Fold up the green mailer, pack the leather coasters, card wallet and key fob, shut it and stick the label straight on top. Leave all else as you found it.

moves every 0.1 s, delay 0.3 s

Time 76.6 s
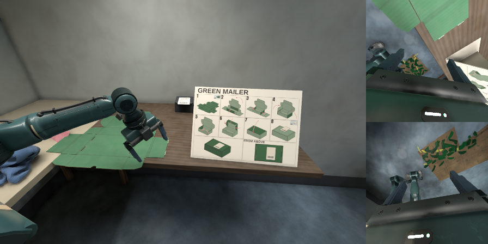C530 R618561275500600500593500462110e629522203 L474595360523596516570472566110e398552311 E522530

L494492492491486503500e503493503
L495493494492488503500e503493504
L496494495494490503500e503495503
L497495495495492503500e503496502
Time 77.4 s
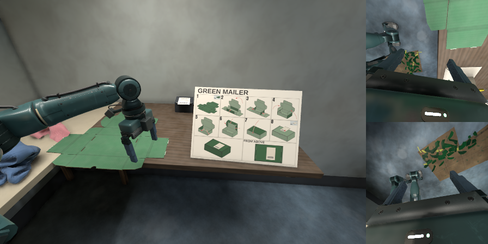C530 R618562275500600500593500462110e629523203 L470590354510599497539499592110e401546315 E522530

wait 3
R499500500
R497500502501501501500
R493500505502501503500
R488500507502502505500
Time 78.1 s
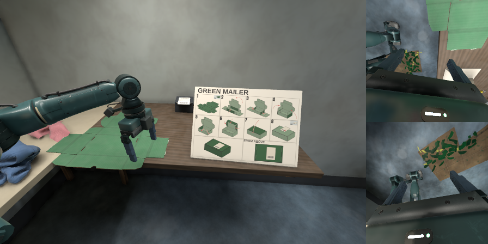C530 R618561275500600500593500462110e629522203 L469589354510599496538500593110e402545315 E522530

R482501510503504507500
R477501512504505509500
R472499514505506511500e498494504
R467497517505507513500e498493504
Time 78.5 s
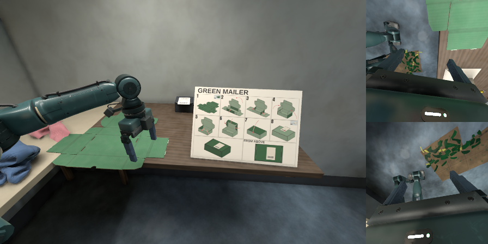C530 R615561277496600502592504461110e629522203 L469589354510599496538500593110e402545315 E522530

R462495518505509516500e498494506
R457494519504511519500e499496507
R453491520503513521500e499496508
R450487520502514523500e498495509
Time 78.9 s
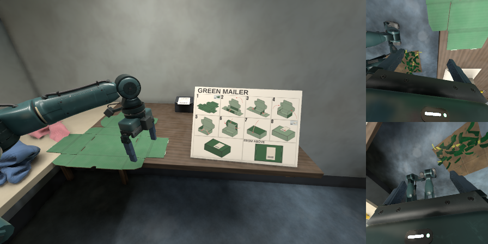C530 R604561283482598509586521454110e629520205 L469589354510599496538500593110e402545315 E522530

R448483521500516526500e498495509
R447479521497519529500e498495510
R447475522494521532500e498495511
R450471523491523533500e497495512
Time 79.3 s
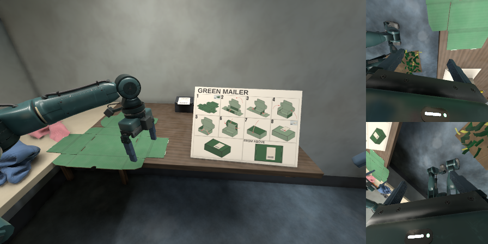C530 R585557291457588519567545441110e628518209 L469589354510599496538500593110e402545315 E522530

R453469525487524535500e497495513
R458467527483526537500e497496514
R465467530479527539500e496494514
R472470532476528540500e496495515
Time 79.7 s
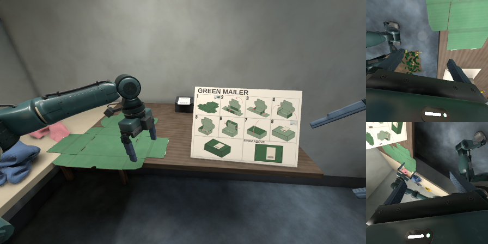C530 R563548300430565530522560423110e627515214 L469589354510599496538500593110e402545315 E522530

R479476535472530540500e496496516
R486484537468531540500e495496518
R491493538465530540500
R493502537463529539500
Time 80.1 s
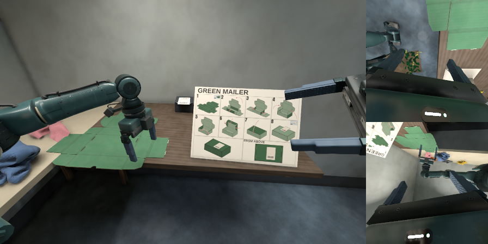C530 R548534313418534546463530412110e625513220 L469589354510599496538500593110e402545315 E522530

R494509533464527537500
R493513529466525536500
R492517525468524535500e492504527
R491520521470523534500e490503527
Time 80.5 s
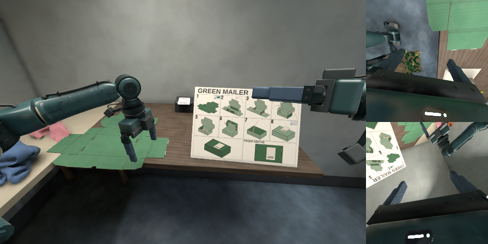C530 R543531328429518568431459440110e622511229 L469589354510599496538500593110e402545315 E522530

R490522518471523534500e489504527
R491524514472524534500e489506526
R492527510472525533500e488507526
R492529506474525532500e488508525
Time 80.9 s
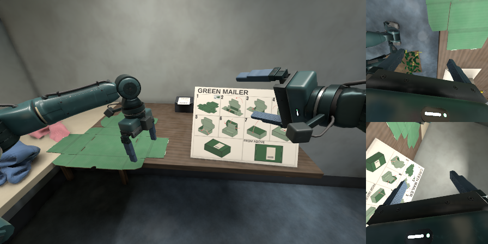C530 R540538339447522582454411494110e619511240 L469589354510599496538500593110e402545315 E522530

R492530503475526531500e487509525
R491532499476527530500e486510525
R491531495477527528500e486510523
R492531491479527526500e487511521
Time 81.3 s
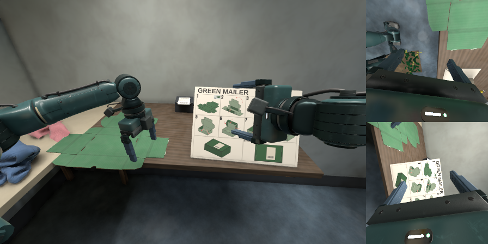C530 R536549344464534587506408539110e614514251 L469589354510599496538500593110e402545315 E522530

R493530488481527525500e486511520
R492529486482527522500
R492527483483527520500
R493525481485526518500
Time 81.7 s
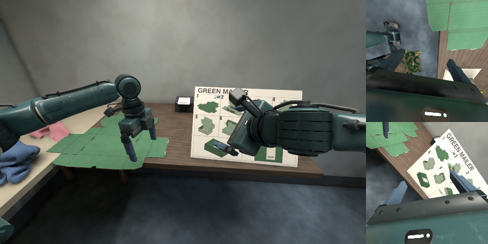C530 R533562342480551584558438552110e608519261 L469589354510599496538500593110e402545315 E522530

R494523480486525516500
R495521479487525513500
R495518479489524511500
R496516479491522510500
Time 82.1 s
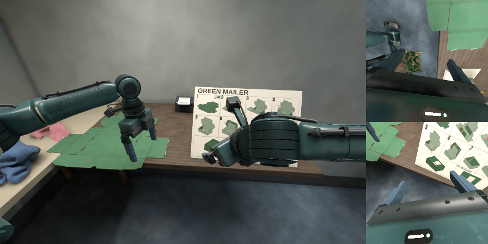C530 R530573335494566575590471534110e603524269 L469589354510599496538500593110e402545315 E522530

R496513480492520508500e490513510
R497511481492518507500
R497510483493517505500
R498508484495515504500
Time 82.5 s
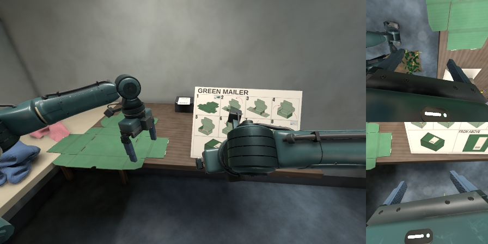C530 R528581326505577563600491503110e597528274 L469589354510599496538500593110e402545315 E522530

R498506485496513503500e493509506
R498505487496511503500
R499504489497509502500
R500503492498507501500
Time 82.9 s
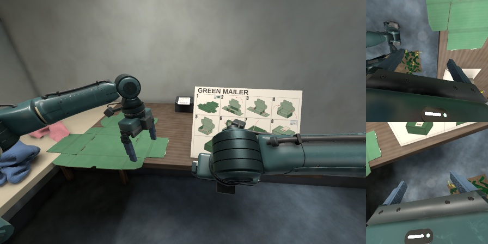C530 R527585319513583553598498479110e593532277 L469589354510599496538500593110e402545315 E522530

R499502494498505501500
R499501496499504501500
hold
hold
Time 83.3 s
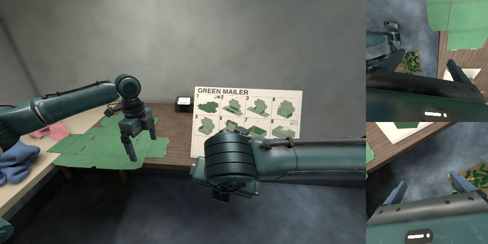C530 R526587314518586548594500466110e591535279 L469589354510599496538500593110e402545315 E522530

hold
hold
B502503501
B504507503
R500500501 B506511505
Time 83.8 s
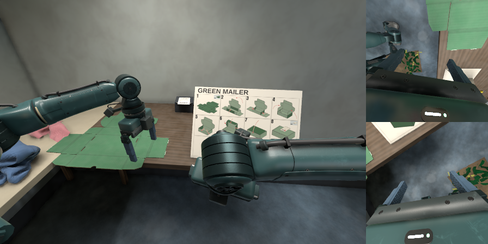C530 R526587313519587546593500462110e590535279 L469589354510599496538500593110e402545315 E522530

B507514507
B509517508
B510521509
B512524510
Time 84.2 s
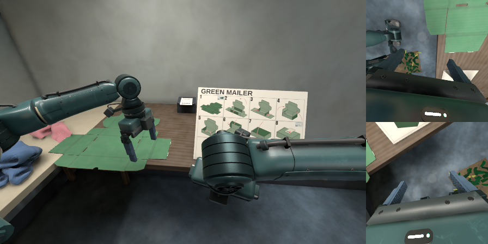C530 R526587313518587547593500462110e591535278 L469589354510599496538500593110e402545314 E522530

B513526511
B515528513
B516531514
B517534515
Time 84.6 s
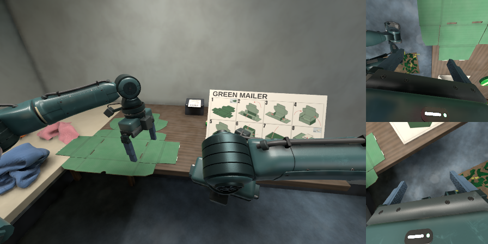C530 R526587313519587547593500462110e592535278 L469589354510599496538500593110e403545314 E522530

B518536515
B519537516
B519538517
B520539518
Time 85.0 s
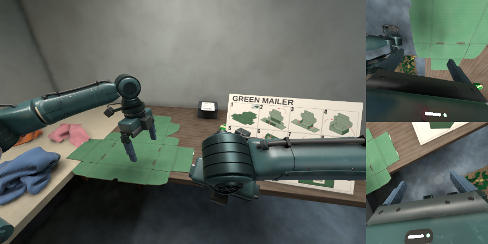C530 R526587313518587547593500462110e592535277 L469589354510599496538500593110e404545314 E522530

B521540518
B521541518
B520541518
B520541518
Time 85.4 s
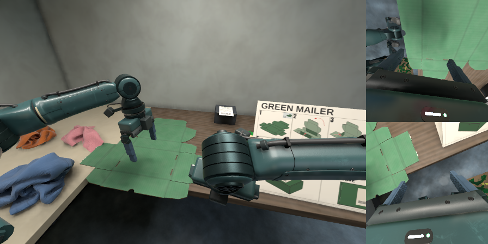C530 R526587313519587547593500462110e592535277 L469589354510599496538500593110e404545314 E522530

B520540518
B520540517
B520539517
B519537516
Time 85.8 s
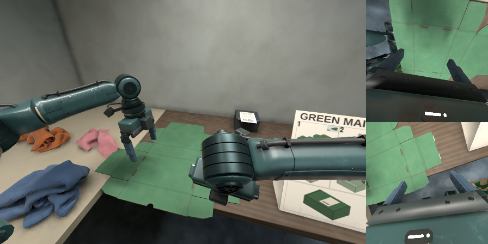C530 R526587313519587547593500462110e590535279 L469589354510599496538500593110e402545315 E522530

B518535516
B517533515
B516531514
B515529513
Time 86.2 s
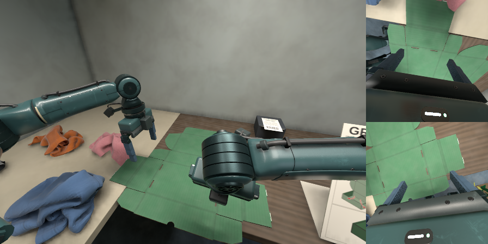C530 R526587313519587546593500462110e592535277 L469589354510599496538500593110e404545313 E522530

B514527511
B512524510
B510520509
B509517508
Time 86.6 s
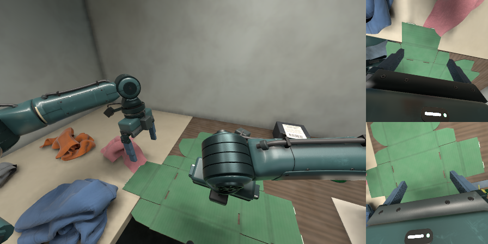C530 R526587313519587547593500462110e591535278 L469589354510599496538500593110e403545314 E522530

B508514506
B506511505
B503507503
B501503502
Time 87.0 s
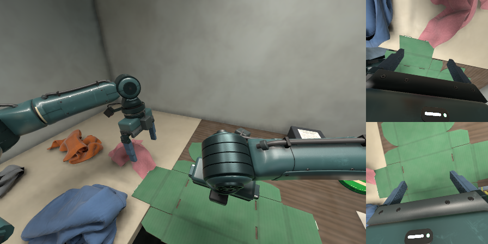C530 R526587313519587547593500462110e591535278 L469589354510599496538500593110e402545314 E522530

hold
hold
hold
hold
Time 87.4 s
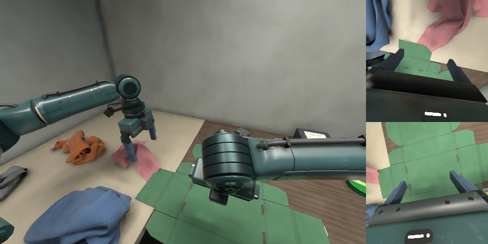C530 R526587313519587547593500462110e590535279 L469589354510599496538500593110e402545315 E522530

E497502
E479512
E451527
E426541
E419545
E436536
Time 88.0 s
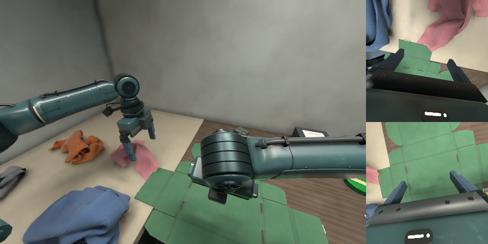C530 R524586314518587547593500464110e589535281 L467589353510599496536500593110e400545313 E521531

hold
hold
hold
hold
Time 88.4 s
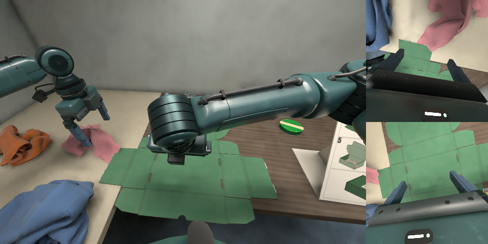C540 R498583318503587550600500493110e569531306 L431585339511599499507500600110e379541280 E503540

hold
hold
R500503500500500500497 L500503500500500500487
R501516501 L500516501
R502531503500500500496 L500530502500500500473
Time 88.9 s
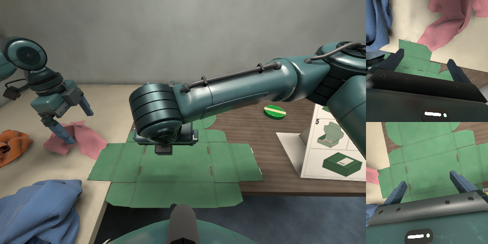C542 R493582318500587550600500499110e565530310 L425584335511599500501500600110e377541274 E500542

R503540504 L501538503
R504541504500500500497 L501539503500500500478
R504540504e501520501 L501539502
R503538504e499517500 L500537502e501506501
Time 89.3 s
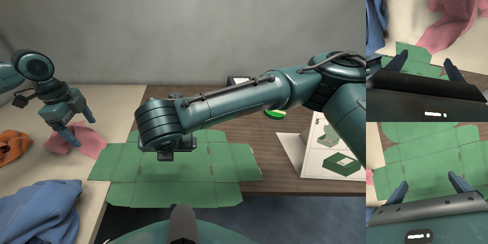C542 R493591319500587550600500499103e565534310 L425593335511599500501500600088e376543273 E500542

R501528502 L500527502e501506501
R500517500 L500515501
R500510500 L501510500
R501509500 L500509500
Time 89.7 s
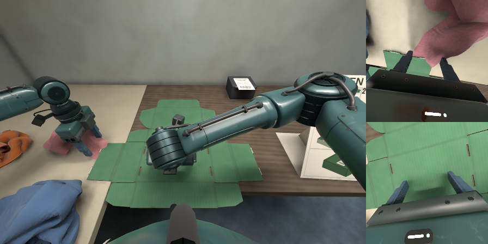C542 R495607320500587550600500499100e566543311 L425609336511599500501500600070e377547274 E500542

R501506500
hold
R500506500499500500500 L500505500
hold
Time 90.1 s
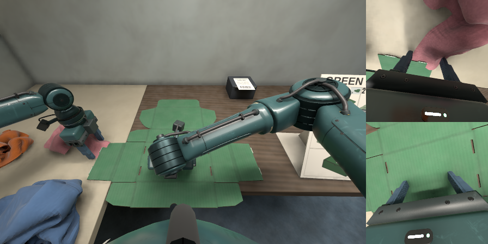C542 R494610321500586551600500499100e565546311 L426612337511599501501499600070e377549275 E500542

hold
R501507500
R501509500 L500504499499500500490
L500504499499500500490
L500504500498500500490
L500504499498500500490
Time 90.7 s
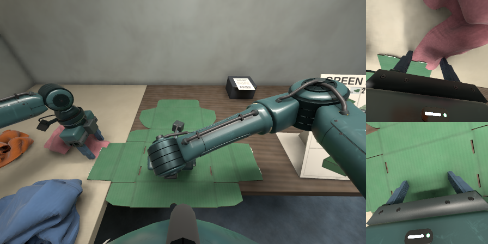C542 R494610321500586551600500499100e565546311 L426612337511599501501499600070e377549275 E500542

L500504499498500500490
L499504499498500500490
L499504499498500500490
L500504498498500500490
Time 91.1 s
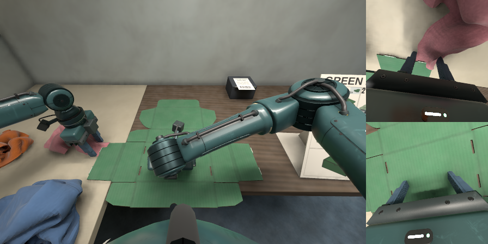C542 R494610321500586551600500499100e565546311 L426612337510599502501498600050e377549275 E500542

L500504498498500500490
L500504498498500500490
L500504499498500500490
L500505499499500500490
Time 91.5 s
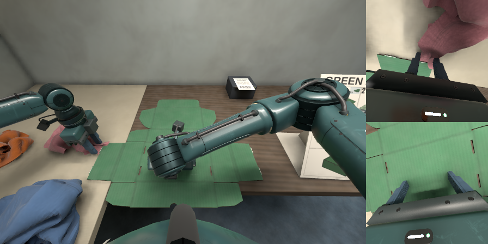C542 R494610321500586551600500499100e565546311 L426612337510599501501498600031e377549275 E500542

L500505498499500500490
L500505498498500500493
L500505498498500500493
L500506498498500500495
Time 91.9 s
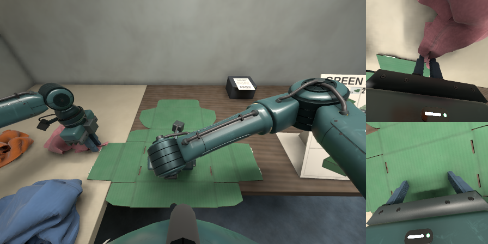C542 R494610321500586551600500499100e565546311 L426612337510599502501498600014e377549275 E500542

hold
hold
hold
L496503500
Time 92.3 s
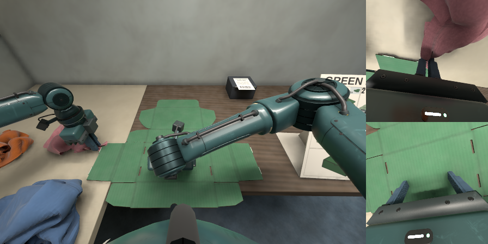C542 R494610321500586551600500499100e565546311 L425611337510599501501499600007e377549275 E500542

L492501502
L488500504
L487499505
L487499506
L488499506500500500490
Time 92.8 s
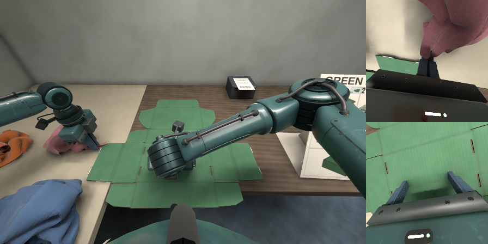C542 R494610320500586551600500499100e565546311 L424611337511599500501499600004e377549275 E500542

hold
L497500502
hold
hold
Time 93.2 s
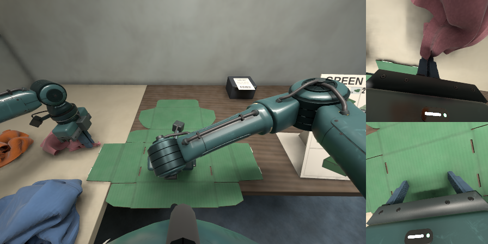C542 R494610320500586551600500499100e565546311 L419611339510599500501500600004e377548274 E500542

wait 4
L500502501
hold
hold
hold
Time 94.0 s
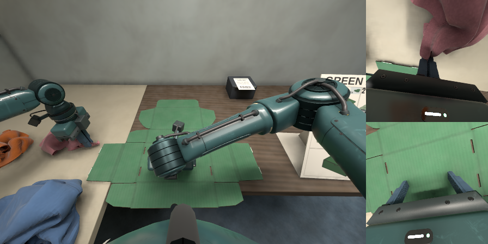C542 R494610320500586551600500499100e565546311 L418610340510599500501500600003e377548274 E500542

L497503503
L494504504500500500510
L495503503500500500507
L498501501500500500510
hold
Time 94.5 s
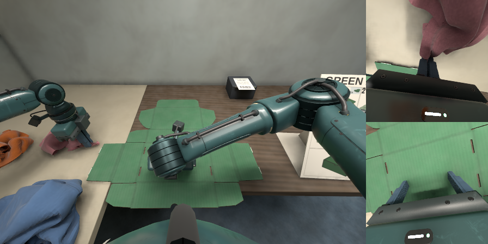C542 R494610320500586551600500499100e565546311 L418611340510599500501500600006e377548274 E500542

hold
hold
hold
hold
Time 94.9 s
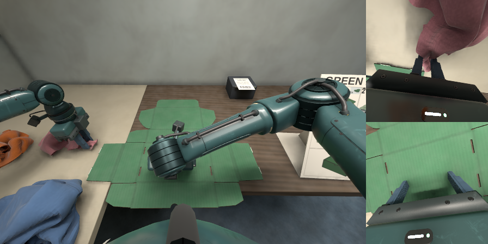C542 R494610320500586551600500499100e565546311 L417611341510599500501500600020e377549274 E500542

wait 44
L500498501500500500505
L500487501
L500474501500500500505
L504468502
L509470505499500499505
L518480509499500494500
